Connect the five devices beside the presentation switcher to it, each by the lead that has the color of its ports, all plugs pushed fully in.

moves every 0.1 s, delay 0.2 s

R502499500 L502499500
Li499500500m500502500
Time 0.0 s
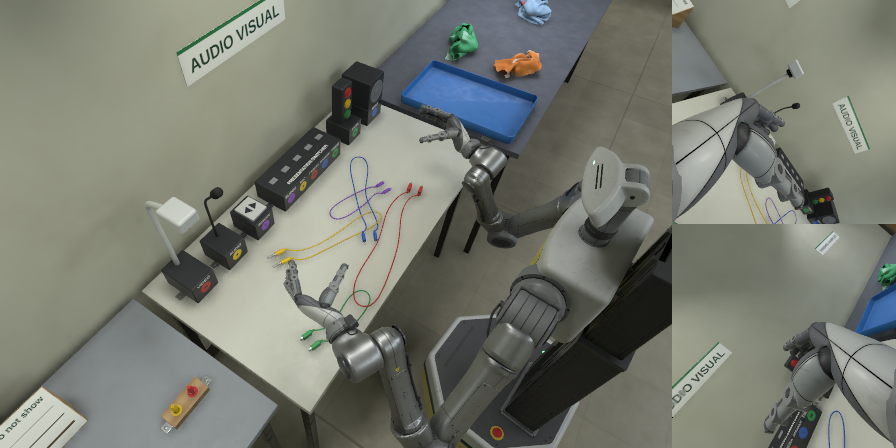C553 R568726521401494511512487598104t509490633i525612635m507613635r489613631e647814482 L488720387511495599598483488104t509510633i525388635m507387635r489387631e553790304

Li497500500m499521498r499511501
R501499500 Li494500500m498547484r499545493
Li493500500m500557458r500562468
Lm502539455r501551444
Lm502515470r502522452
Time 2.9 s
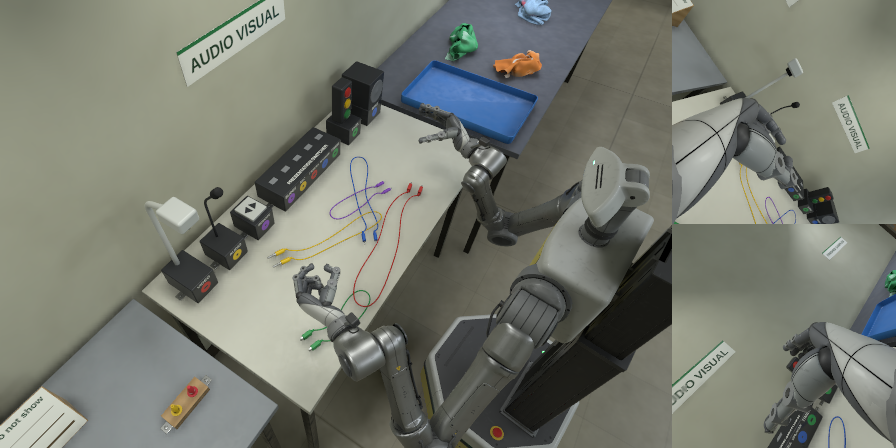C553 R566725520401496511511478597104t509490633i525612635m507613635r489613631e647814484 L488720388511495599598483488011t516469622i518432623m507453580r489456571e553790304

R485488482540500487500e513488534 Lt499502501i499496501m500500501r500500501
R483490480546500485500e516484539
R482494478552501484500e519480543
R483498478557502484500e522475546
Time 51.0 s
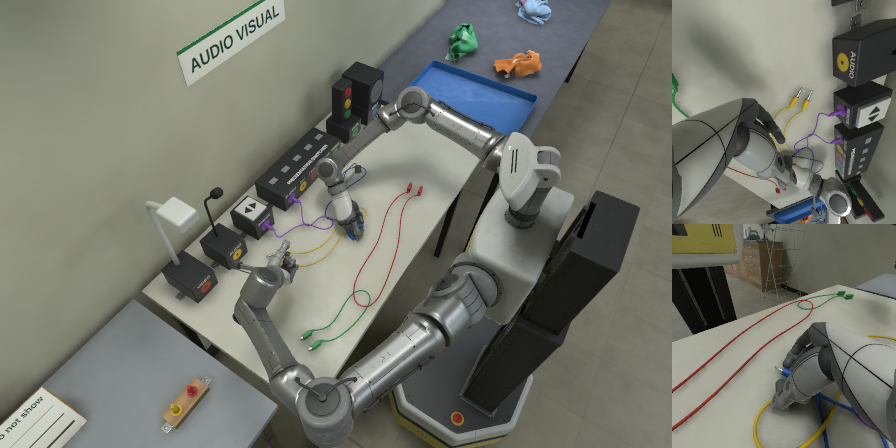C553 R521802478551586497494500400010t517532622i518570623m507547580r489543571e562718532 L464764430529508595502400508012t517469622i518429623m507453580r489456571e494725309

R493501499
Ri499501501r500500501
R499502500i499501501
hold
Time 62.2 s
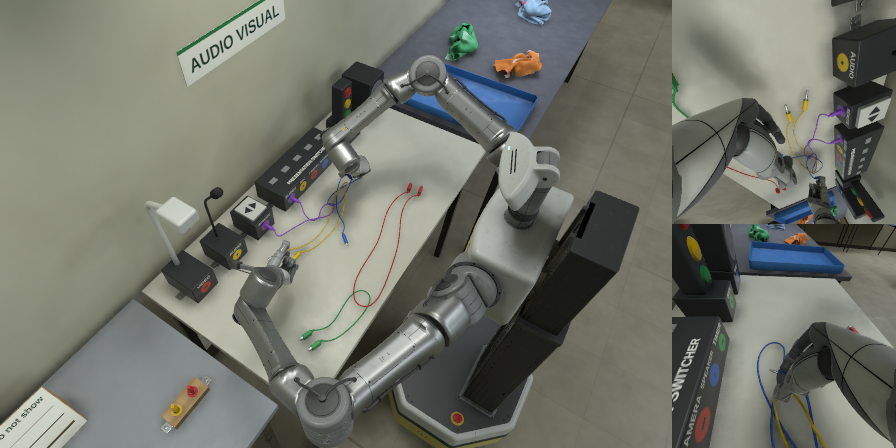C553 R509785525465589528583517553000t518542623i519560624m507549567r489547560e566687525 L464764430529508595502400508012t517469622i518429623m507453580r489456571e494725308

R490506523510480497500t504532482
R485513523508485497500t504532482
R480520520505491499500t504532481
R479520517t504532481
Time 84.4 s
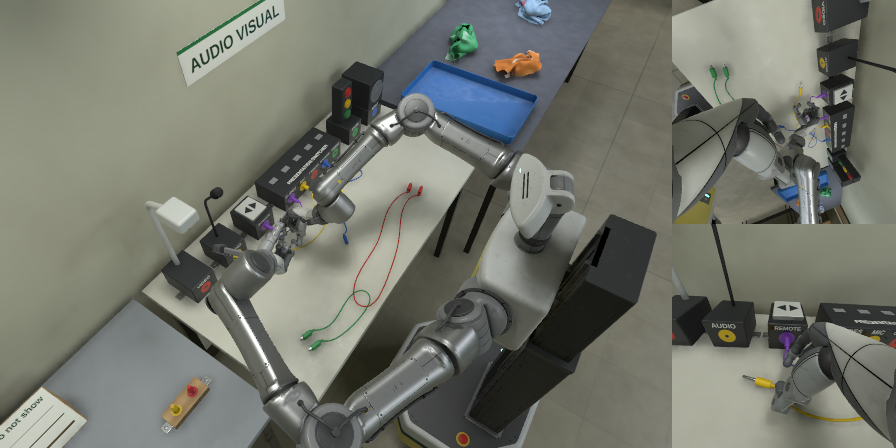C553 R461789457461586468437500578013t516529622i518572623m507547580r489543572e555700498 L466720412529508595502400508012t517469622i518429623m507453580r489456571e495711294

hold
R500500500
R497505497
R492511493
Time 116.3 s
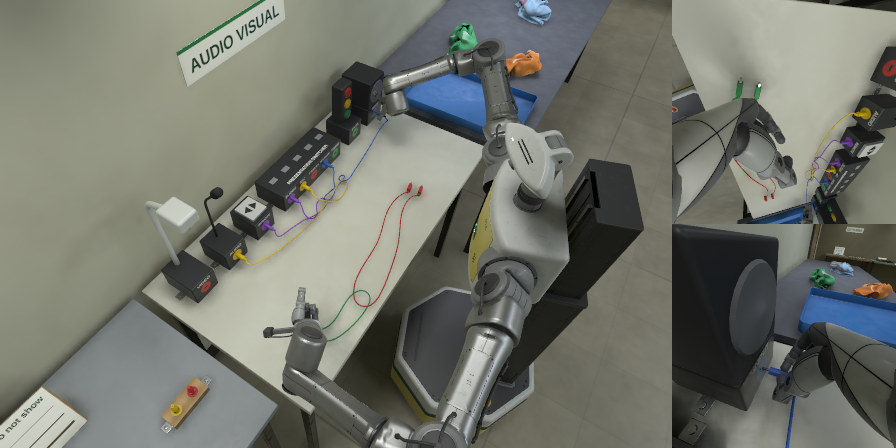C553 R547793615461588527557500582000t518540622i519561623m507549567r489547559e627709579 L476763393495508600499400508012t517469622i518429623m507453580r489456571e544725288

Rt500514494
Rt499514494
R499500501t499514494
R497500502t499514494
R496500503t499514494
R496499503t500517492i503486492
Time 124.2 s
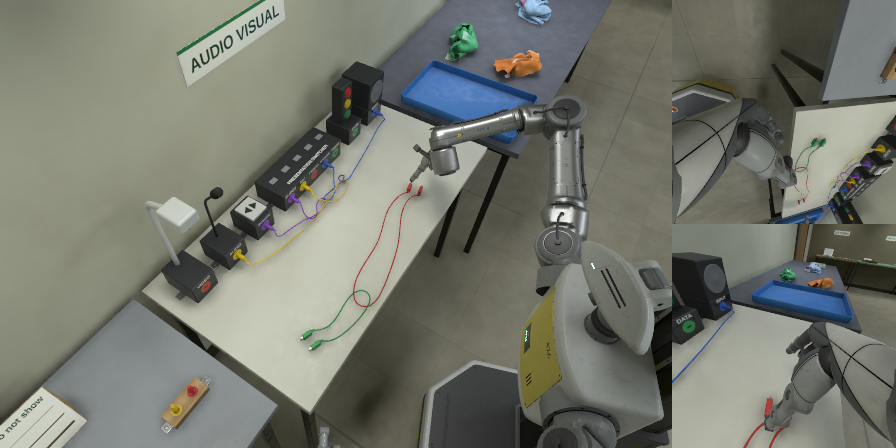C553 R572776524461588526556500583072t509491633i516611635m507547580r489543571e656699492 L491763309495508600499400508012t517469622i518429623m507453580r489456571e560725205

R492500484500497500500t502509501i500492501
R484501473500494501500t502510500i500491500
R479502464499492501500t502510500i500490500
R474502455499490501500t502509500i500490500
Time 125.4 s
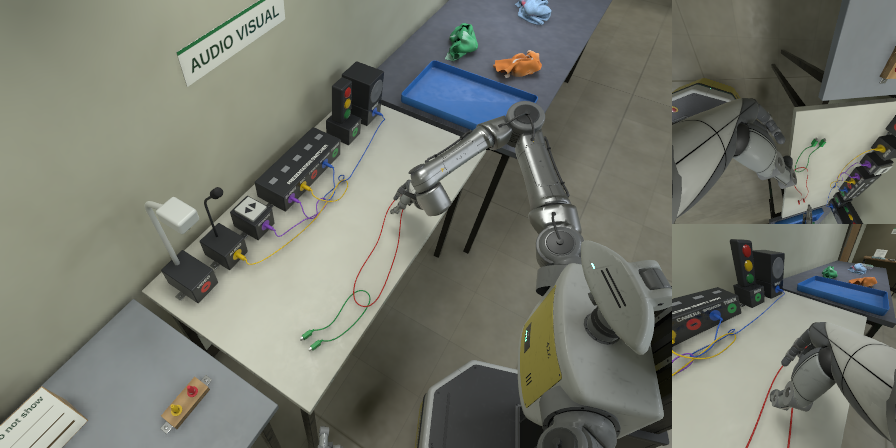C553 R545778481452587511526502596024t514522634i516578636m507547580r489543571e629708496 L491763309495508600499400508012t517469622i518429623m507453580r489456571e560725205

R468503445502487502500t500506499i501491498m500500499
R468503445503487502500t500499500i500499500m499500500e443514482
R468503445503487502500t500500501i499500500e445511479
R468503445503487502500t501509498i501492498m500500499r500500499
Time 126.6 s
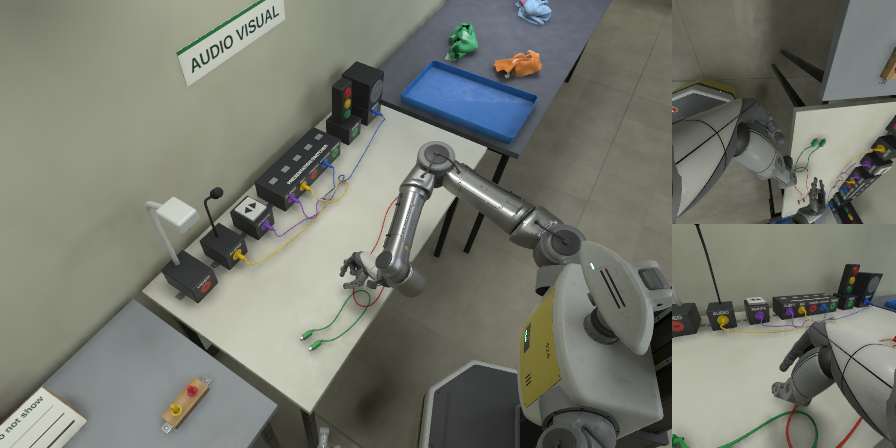C553 R503782413444582495472487595010t515532634i516569635m507547580r489543572e566720467 L491763309495508600499400508012t517469622i518429623m507453580r489456571e560725205

R477501460504490503500
R482501469503492502500
R487500478502494502500
R493500489
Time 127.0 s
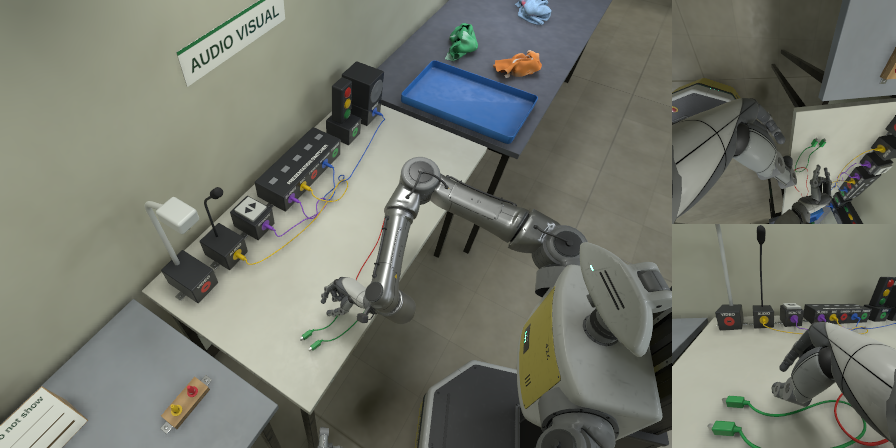C553 R491784393442581491457479588010t515532634i516569635m507547580r489543572e554718451 L491764308495508600499400508012t517469622i518429623m507453580r489456571e560726205

R498499497500498501500
hold
R502499501
hold
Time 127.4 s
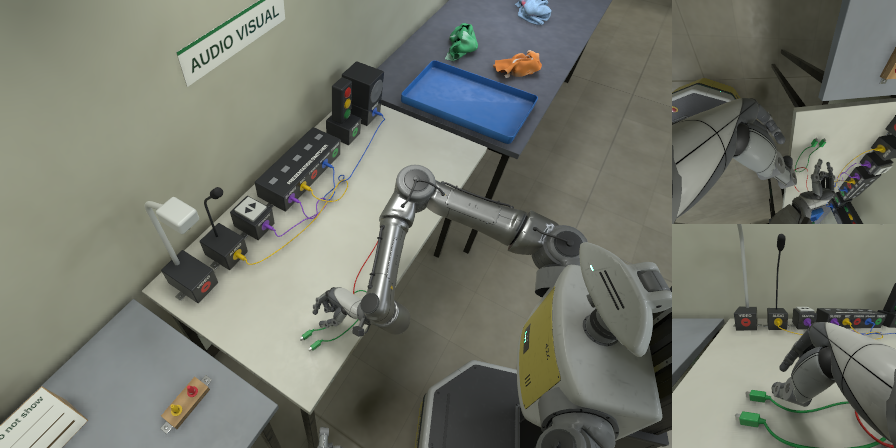C553 R487784387441580490453476585010t515532634i516569635m507547580r489543572e551718446 L491764309495508600499400508012t517469622i518429623m507453580r489456571e560726205

hold
hold
R502500502
hold
hold
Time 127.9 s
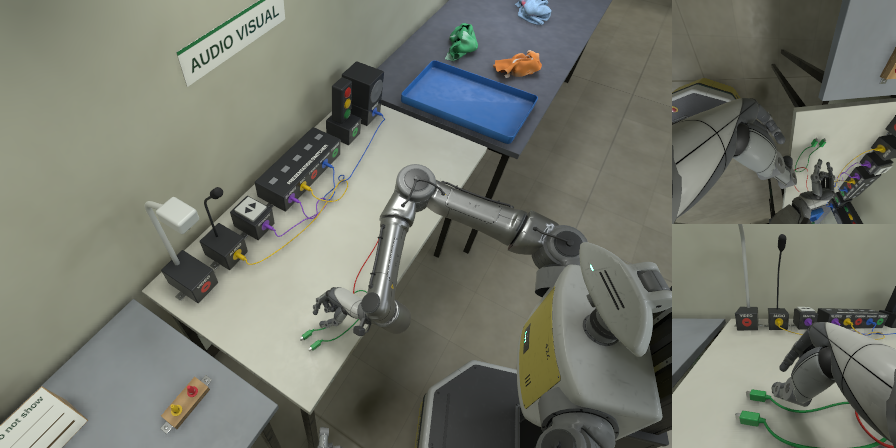C553 R487784387441580489452476585010t515532634i516569635m507547580r489543572e551718446 L491764309495508600499400508012t517469622i518429623m507453580r489456571e560726205

hold
R496505497498500500500
R490511493497499499500t501506499i501495499m500500499r500500499
R485517490497498499500t500501500i500500501m500499500
R484519489496497500500t500505499i500496499m500500499
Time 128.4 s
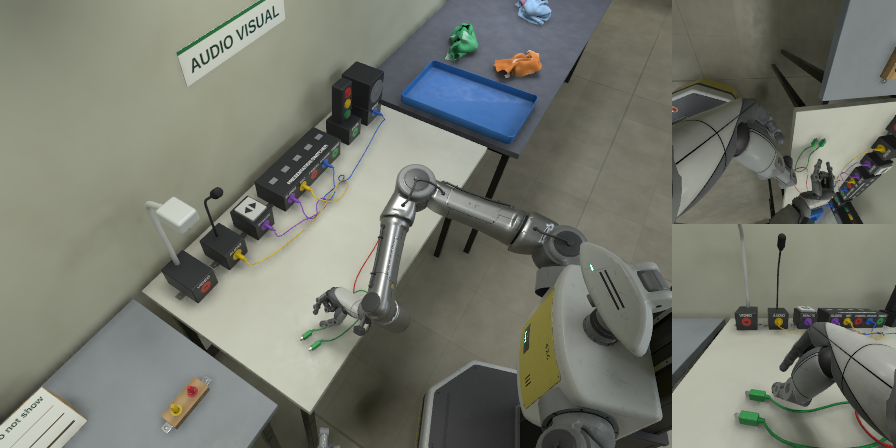C553 R487785387441580488452477585010t515532634i516569635m507547580r489543572e551719446 L491763309495508600499400508012t517469622i518429623m507453580r489456571e560726205

R488520492t499498501i499502501m499500500
R495518496498499500500i500502500r500500501
R499515499m500500501
R501511500t500499500i500501500
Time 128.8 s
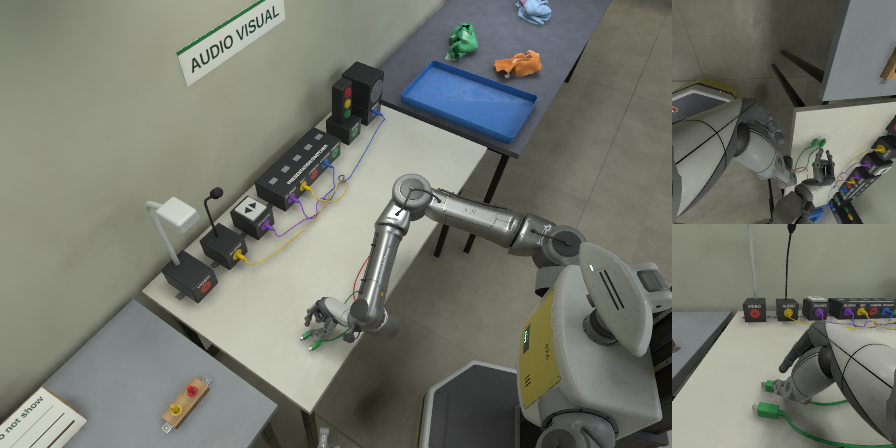C553 R480793382443580483450481584005t516535634i517566635m507547580r489543571e549725443 L491764309495508600499400508012t517469622i518429623m507453580r489456571e560726205

R501506500
R501501501
R501500501
hold
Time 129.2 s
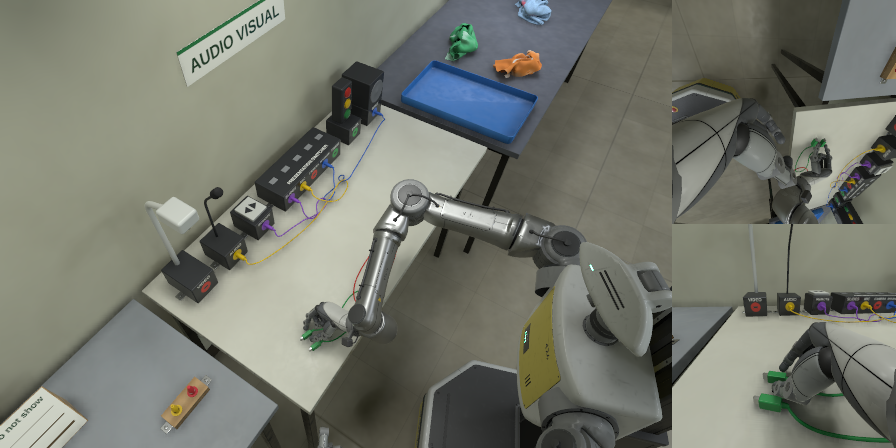C553 R480798382443580483449482584008t516533634i517568635m507547581r489543572e549728443 L491763309495508600499400508012t517469622i518429623m507453580r489456571e560725205

Rt500501500
Rt504521496
hold
hold
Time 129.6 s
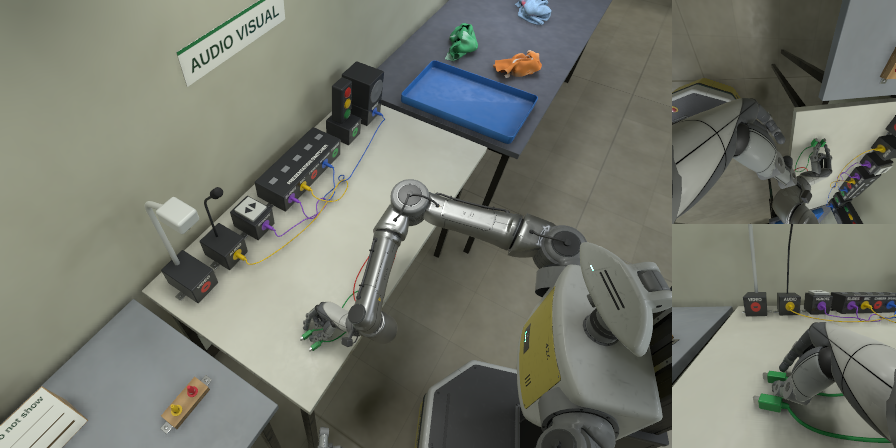C553 R480798382443580482449482584008t516534634i517568636m507547581r489543572e549728443 L491764309495508600499400508012t517469622i518429623m507453580r489456571e560726205

Rt501506498i500495499
Rt501503499
hold
hold
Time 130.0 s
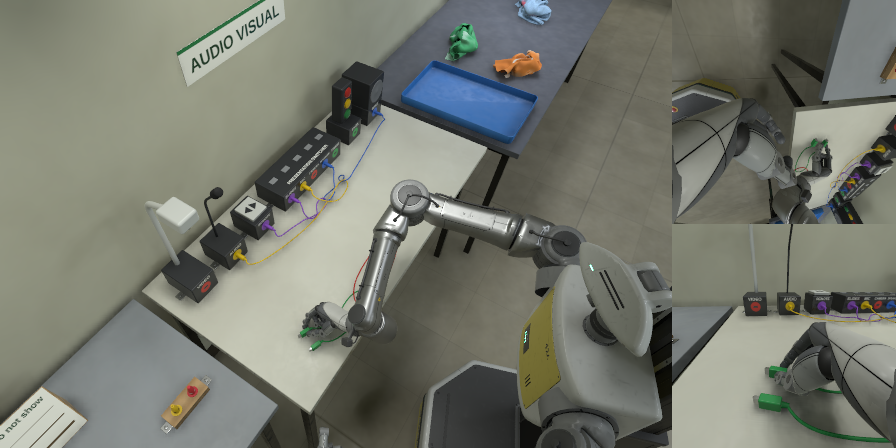C553 R480798382443580483449482584000t518548632i516573636m507547581r489543572e549729443 L491763309495508600499400508012t517469622i518429623m507453580r489456571e560726205

hold
hold
Rt500503499i502488497m500500499r500500499
Rt502519491i505471489m500500497r500500497
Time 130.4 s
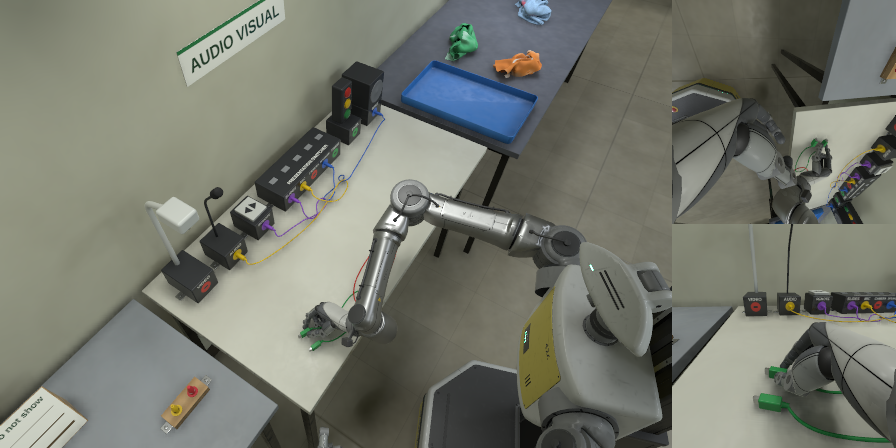C553 R480798382443580483449482584000t518547633i516572636m507547581r489543572e549729443 L491763309495508600499400508012t517469622i518429623m507453580r489456571e560726205

Rt504535480i508459480m500500496
Rt506540475i509459478m500500496r500500497
Rt506540475m500500497r500500497
Rt506539476m500500497r500500497
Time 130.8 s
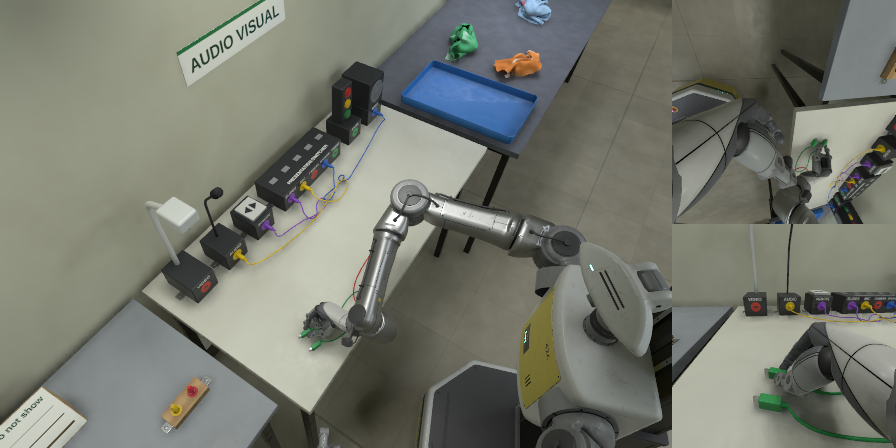C553 R480798382443580483449482584000t518546633i516567635m507547577r489543569e549729443 L491764309495508600499400508012t517469622i518429623m507453580r489456571e560726205

Rt506538476m500500497r500500497
Rt506538476m500500497r500501497
Rt506538476m500500497r500501497
Rt506538476m500500497r500501497
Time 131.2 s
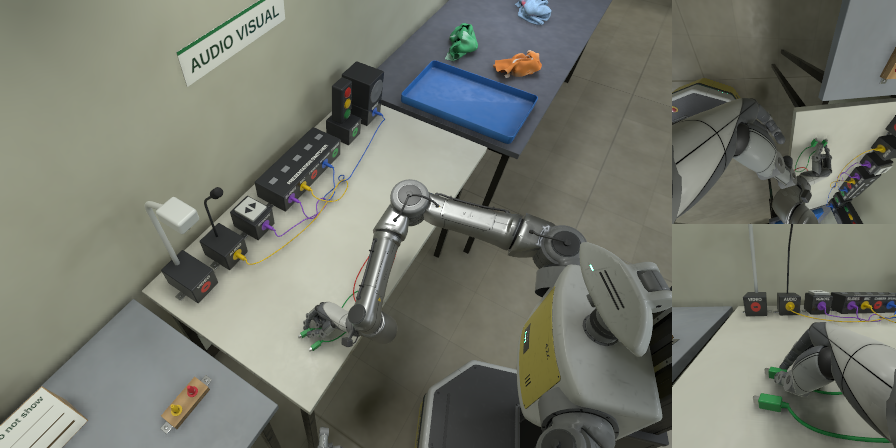C553 R480798382443580483449482584000t518547633i516568635m507547573r489544565e549729443 L491764309495508600499400508012t517469622i518429623m507453580r489456571e560726205

R501498500t506538476m500500497
R501494500t506538476m500501497r500501498
R500489500t506538476
R496485499t506538476r500502499
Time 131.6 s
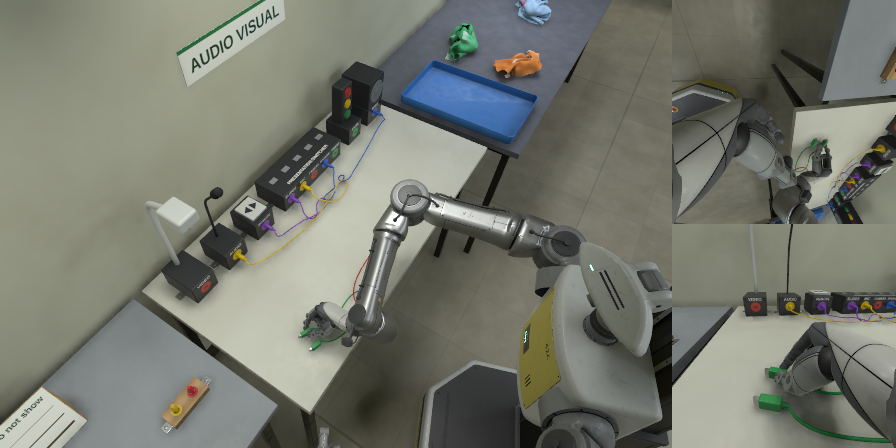C553 R480798382443580483449482584000t518547633i516568635m507548569r489545561e549728443 L491764309495508600499400508012t517469622i518429623m507453580r489456571e560726205

R490482496t506538476
R482477493t506538476
R477473492t506538476
R478474492t506538476
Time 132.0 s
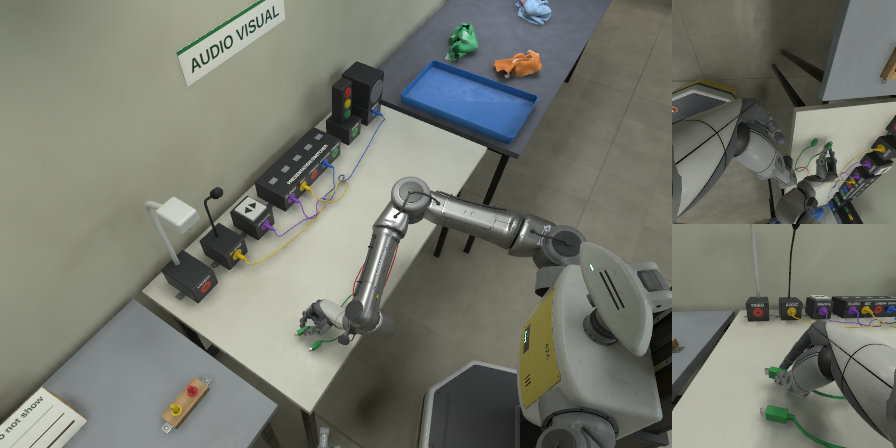C553 R477792381443580483449482584000t518547633i516568635m507548568r489547560e549725442 L491763309495508600499400508012t517469622i518429623m507453580r489456571e560726205

R483478494t506538476
R491487497t506538476
R497494499t506538476
Rt506538476
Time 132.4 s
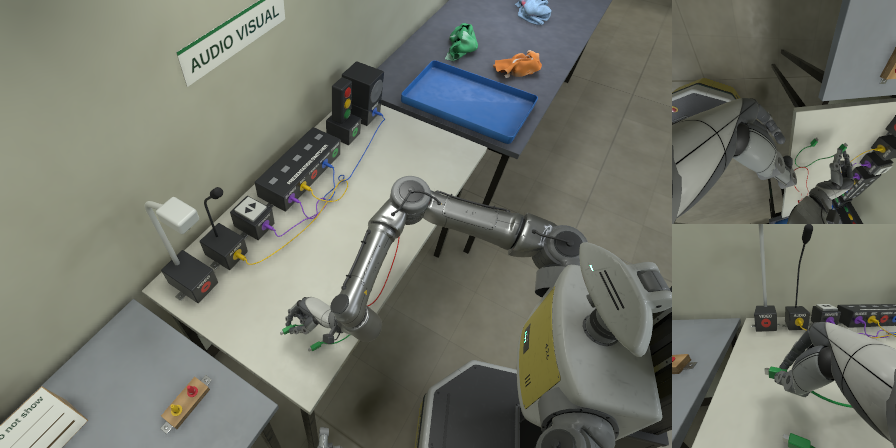C553 R468783378443580483449482584000t518547633i516568635m507548568r489547560e547720438 L491764309495508600499400508012t517469622i518429623m507453580r489456571e560726205

Rt506538476
Rt506538476 B501499499
Rt506538476 B505494490
Rt506538476 B512485474
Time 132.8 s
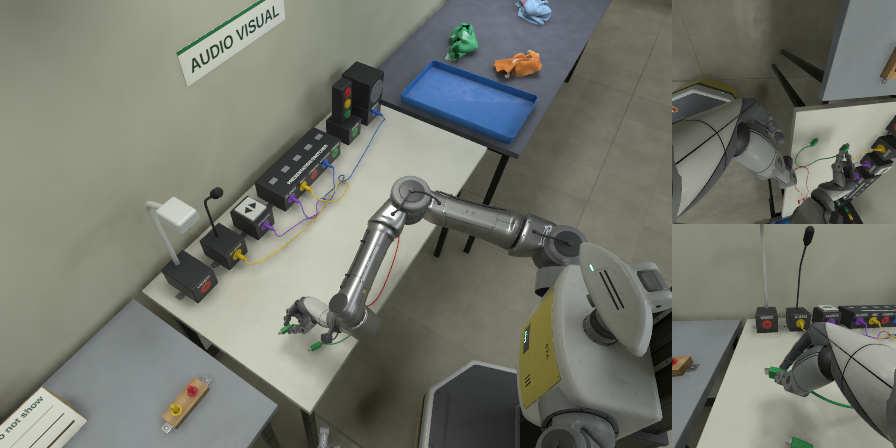C553 R467782378443580483449482584000t518547633i516568635m507548568r489547560e547720437 L491763309495508600499400508012t517469622i518429623m507453580r489456571e560725205

Rt506538476 B519474456
Rt506538476 B525466442
Rt506538476 B530460433
Rt506538476 B531458430
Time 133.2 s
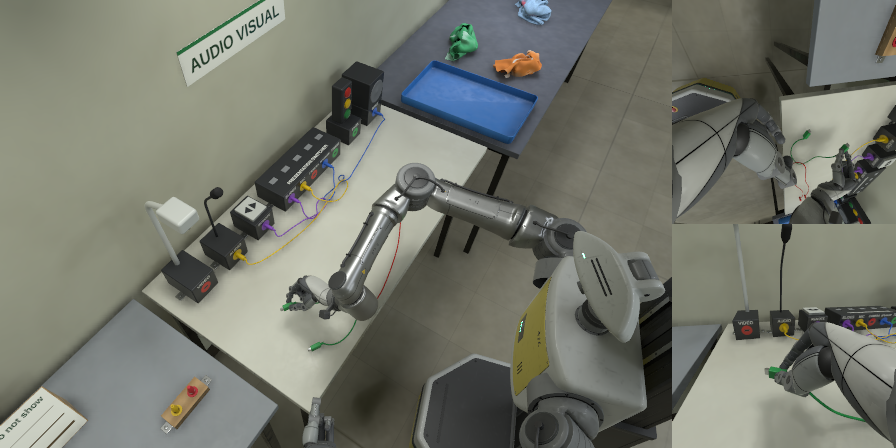C553 R468782401441580488457482588000t518547633i516568635m507548568r489547560e551720450 L485764330503507600500400507012t517469622i518429623m507453580r489456571e548726217

Rt506538476 B529459433
Rt506538476 B526464440
Rt506538476 B521472452
Rt506538476 B514482468
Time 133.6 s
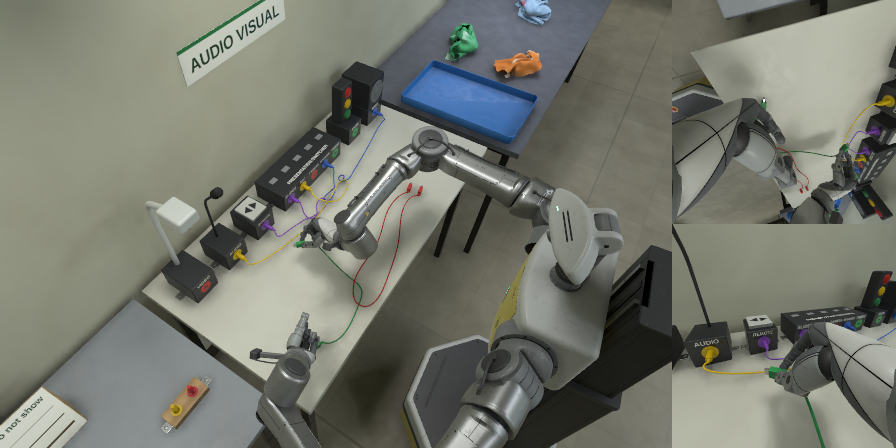C553 R476782454440580499475482595000t518547633i516568635m507548568r489547560e567720485 L479764381522508597501400508012t517469622i518429623m507453580r489456571e520726256

Rt506538476
R501498497t506538476
Rt506538476
Rt506538476
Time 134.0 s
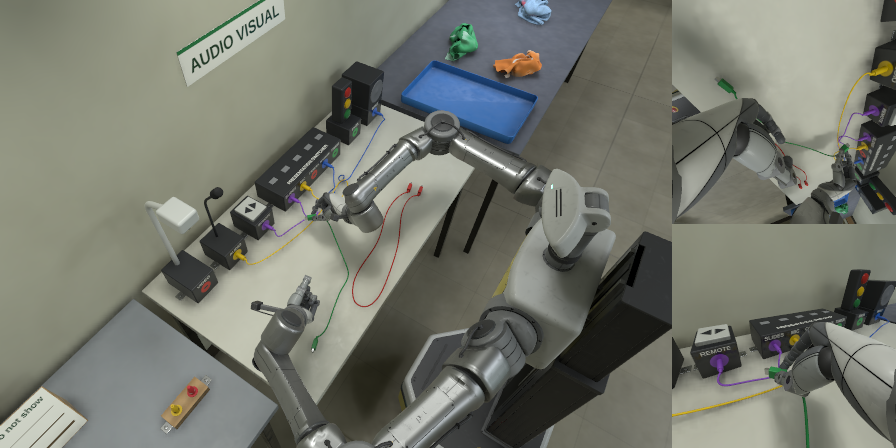C553 R482782473440580503482483597000t518547633i516568635m507548568r489547560e578720501 L480763401530508595502400508012t517469622i518429623m507453580r489456571e509725278

Rt506538476
Rt506538476
Rt506538476
Rt506538476
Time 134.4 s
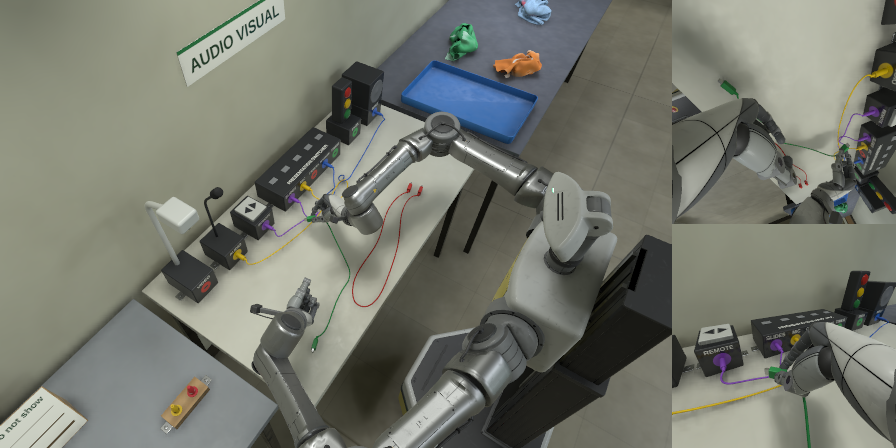C553 R482782473440580504482482597000t518547633i516568635m507548568r489547560e577720501 L480764400530508595502400508012t517469622i518429623m507453580r489456571e509726278

Rt506538475
Rt506538475
Rt506538476
R503499504498501499500t506537476
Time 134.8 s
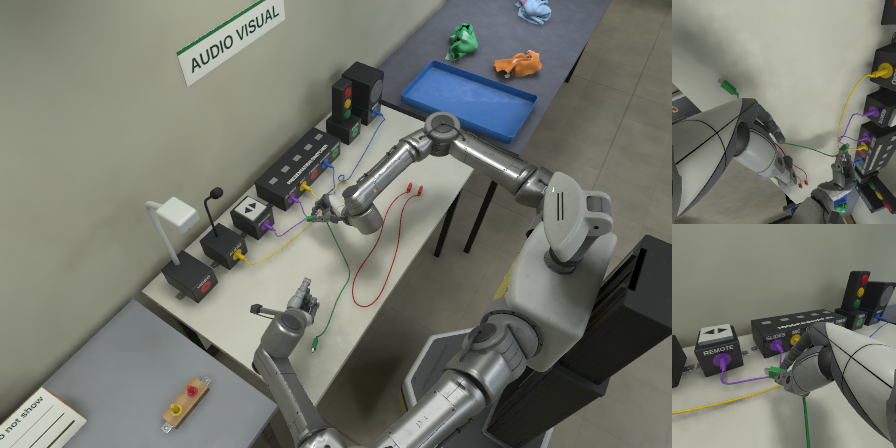C553 R482782472440580504482482597000t518548632i516569635m507548568r489547560e577720501 L480763400530508595502400508012t517469622i518429623m507453580r489456571e509725278

R505499509495502497500t506537476
R507498516491503495500t506537476
R510498522488503492500t506537476
R512498528484504491500t506537476
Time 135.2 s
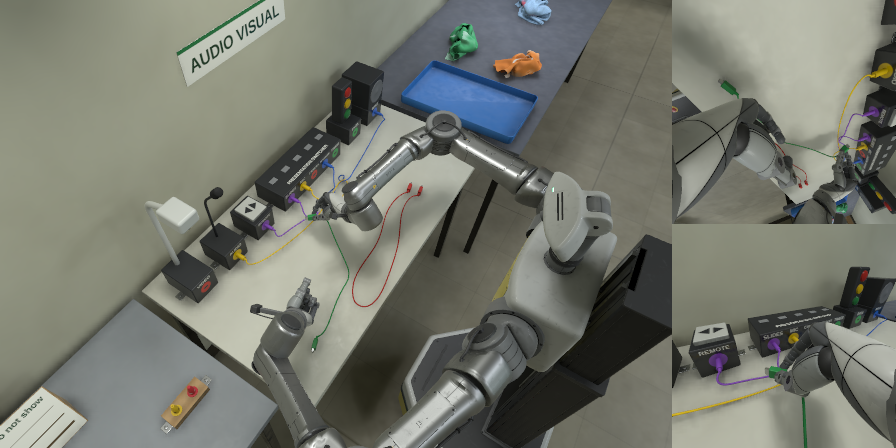C553 R483782474442582501483487598000t518548632i516569635m507548568r489547560e578720502 L480764400530508595502400508012t517469622i518429623m507453580r489456571e509726278

R514498533481506490500t506537476
R515498536478507490500t506537476
R516498537477507490500t506537476
R517498538477507492500t506537476
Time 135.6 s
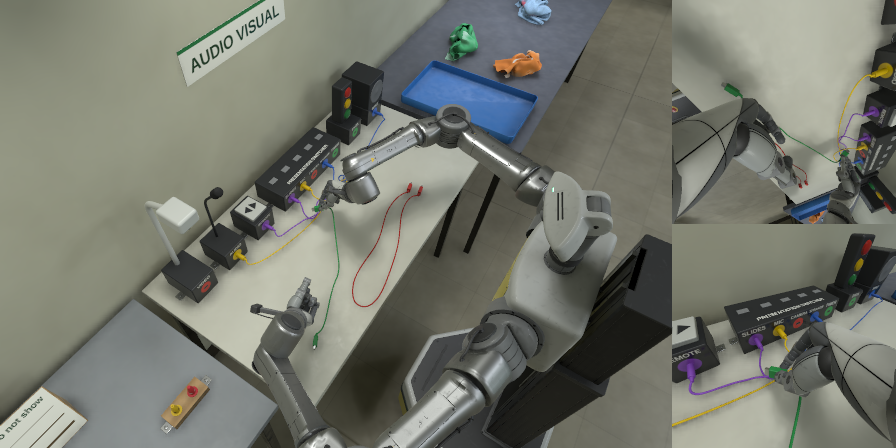C553 R488782485453587485490512599000t518548632i516569635m507548568r489547560e587720510 L480763400530508595502400508012t517469622i518429623m507453580r489456571e509726278

R517499538477508493500t506537476
R517500538477509495500t506537476
R518501538477510498500t506537476
R519501538477511500500t506537476
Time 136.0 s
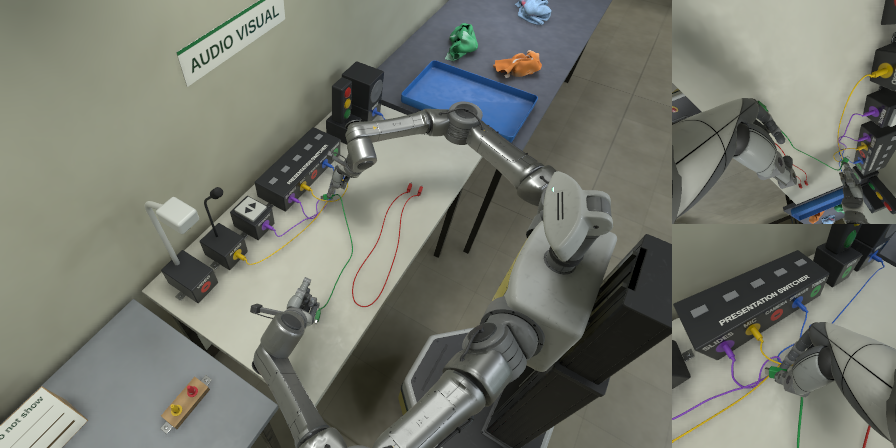C553 R495782499459583461504544590000t518548632i516569635m507548568r489547560e597724518 L480763400530508595502400508012t517469622i518429623m507453580r489456571e509725278

R519501537478512502500t506537476
R519501537479513504500t506537476
R520502536479514505500t506537476
R520502535480515507500t506537476
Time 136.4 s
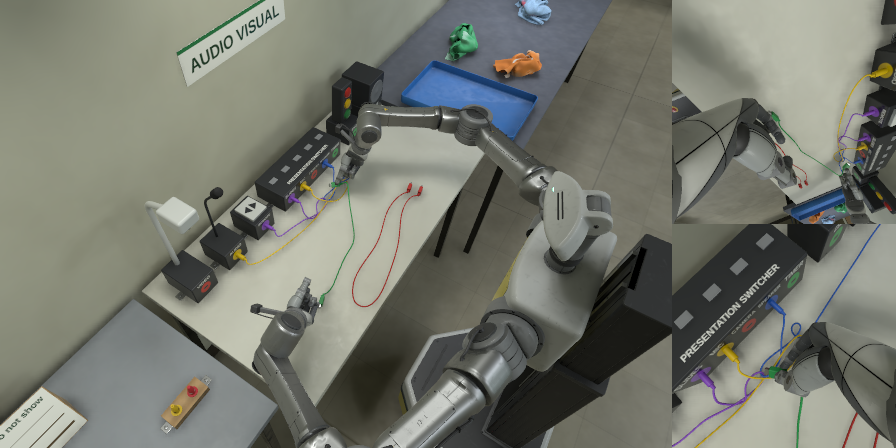C553 R502782514450567445516570570000t518548632i516569635m507548568r489547560e609731524 L480763400530508595502400508012t517469622i518429623m507453580r489456571e509725278

R520502535482516508500t506537476
R520502534484517509500t506537476
R520502533485517510500t506537476
R520502532486518510500t506537476
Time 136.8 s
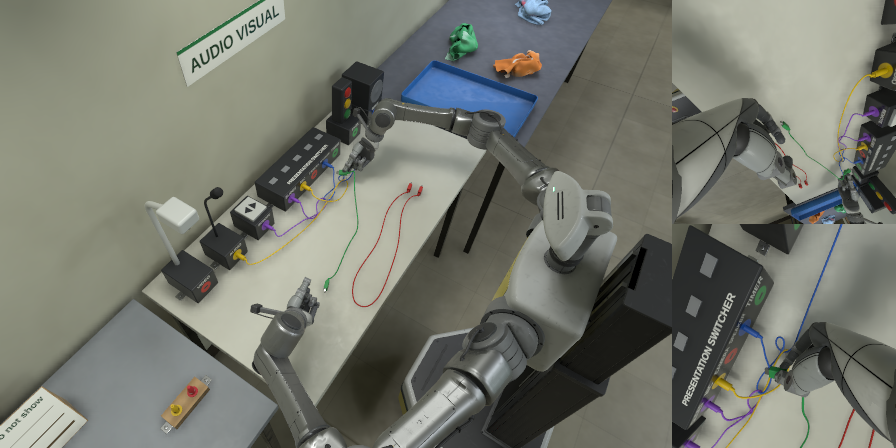C553 R509782528432546442521587544000t518548632i516569635m507548568r489547560e622739528 L480763400530508595502400508012t517469622i518429623m507453580r489456571e509726278

R519501531487519511500t506537476
R514504530488519510500t506537476
R508510529490517509500t506537476
R497516525493512506500t506537476
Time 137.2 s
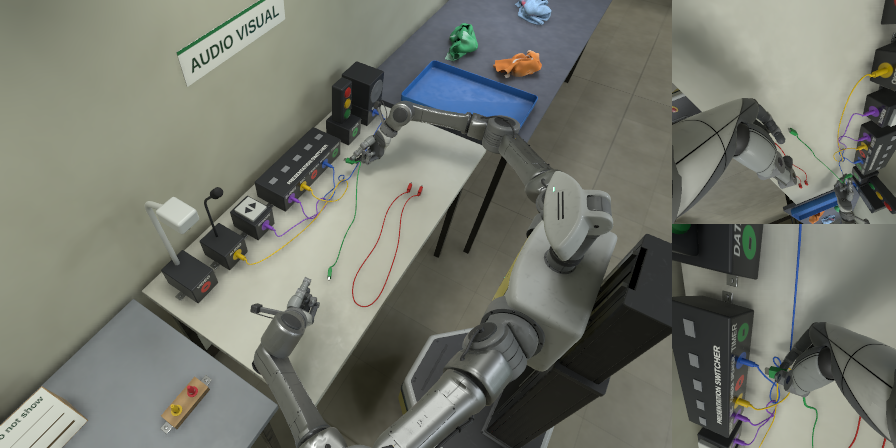C553 R516782542414524456516596522000t518548632i516569635m507548568r489547560e636747530 L480763400530508595502400508012t517469622i518429623m507453580r489456571e509726278

R486521521497506504500t506537476
R481518515t506537476
R482512511t506537476
R488503507t506537476
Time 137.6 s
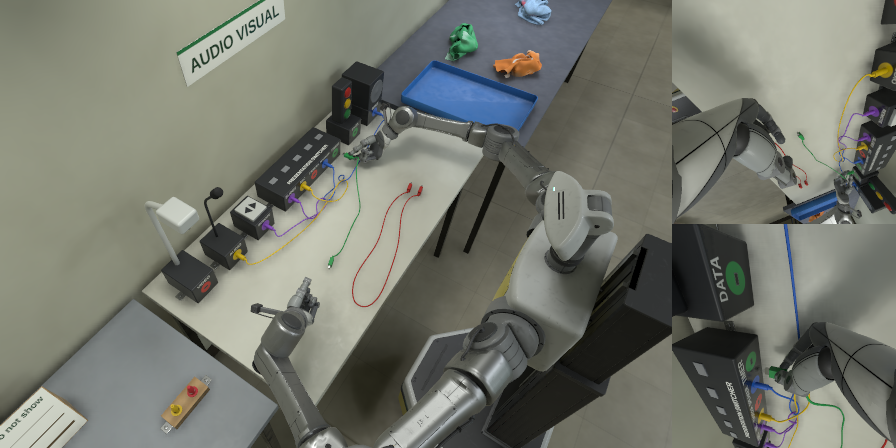C553 R513789552407514467511599512000t518548632i516569635m507548568r489547560e638754529 L480763400529508595502400508012t517469622i518429623m507453580r489456571e509726278

Rt506537476
Rt506537476
R501499499t506537476
Rt506537476
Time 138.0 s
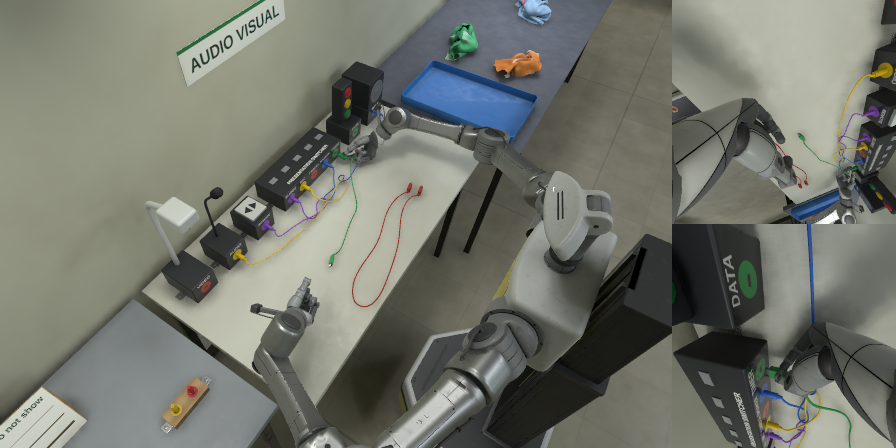C553 R509791555407514467510599512000t518548632i516569635m507548568r489547560e630756527 L480763400530508595502400508012t517469622i518429623m507453580r489456571e509725278

Rt506537476
Rt506537476
R500498499t506537476
Rt506537476
Rt506537476
Rt506537476
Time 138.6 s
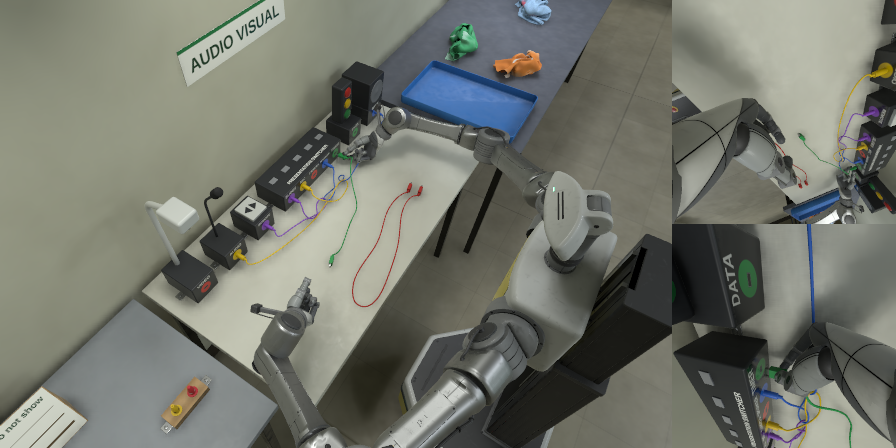C553 R509790555407514467510599512000t518548632i516569635m507548568r489547560e630756527 L480763400530508595502400508012t517469622i518429623m507453580r489456571e509726278

Rt506537476
Rt506537476
R499499501501500498500t506537476
R498499502503501497500t506537476
R497499502t506537476
R498500502502500499500t506537476
R498499502t506537476
